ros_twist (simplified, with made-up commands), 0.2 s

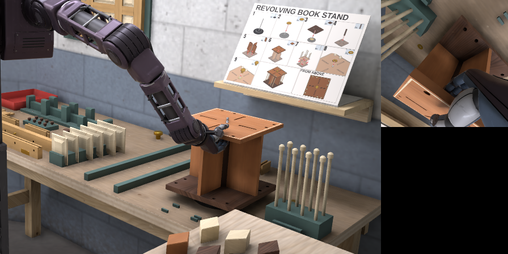R 439 -482 245, 94 23 27, 23 16 -96, 28, tips 13 19 105, 18 59 105, 3 60 105, -11 60 102, -23 62 91. Base. Camera -658 -1596 696, 63 73 -27, 77 -64 6

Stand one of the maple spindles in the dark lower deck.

twist: {linear: {x: -0.066, y: -0.015, z: -0.003}, angular: {x: 0.00, y: 0.00, z: 0.00}}
gripper: {position: 0.028}
thumb: {thumb_x: 0.000, thumb_y: 0.000, thumb_z: 0.000}
index: {index_x: 0.000, index_y: 0.000, index_z: 0.000}
middle: {middle_x: 0.000, middle_y: 0.000, middle_z: 0.000}
ring: {ring_x: 0.000, ring_y: 0.000, ring_z: 0.000}
little: {little_x: 0.000, little_y: 0.000, little_z: 0.000}
cmd_vel: {linear: {x: 0.000, y: 0.000}, angular: {z: 0.00}}
